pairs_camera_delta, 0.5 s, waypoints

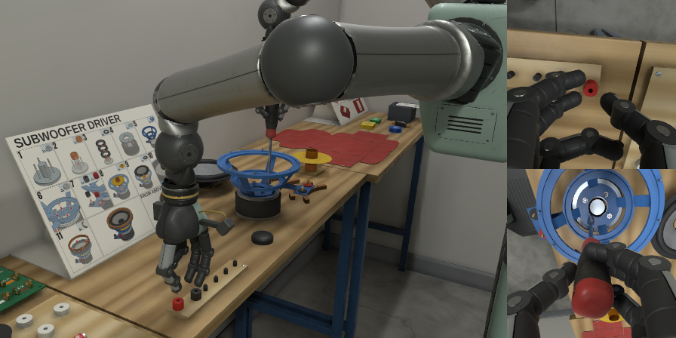R 46 -141 1230, -1 93 37, -83 -21 51, 26, tips 0 -22 145, 23 3 141, 0 22 145, -23 4 144. L -123 189 855, -2 95 31, -48 26 -84, 18, tips 0 18 145, 23 -15 147, 0 -17 146, -23 20 108. Base. Camera 1380, 3 -95 -32

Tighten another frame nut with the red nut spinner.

R: position x=+4 y=+0 z=+1 rotation rx=+0.2 ry=-0.1 rz=+0.4 grip=-15 thumb thumb_x=+0 thumb_y=+9 thumb_z=-3 index index_x=+0 index_y=+1 index_z=+0 middle middle_x=+0 middle_y=-10 middle_z=-3 ring ring_x=+0 ring_y=-3 ring_z=-1 | L: position x=+0 y=+0 z=+0 grip=-1 thumb thumb_x=+0 thumb_y=+0 thumb_z=+0 index index_x=+0 index_y=+0 index_z=+0 middle middle_x=+0 middle_y=+0 middle_z=+0 ring ring_x=+0 ring_y=+0 ring_z=+0 | base forward=+0 left=+0 turn_left=+0.0
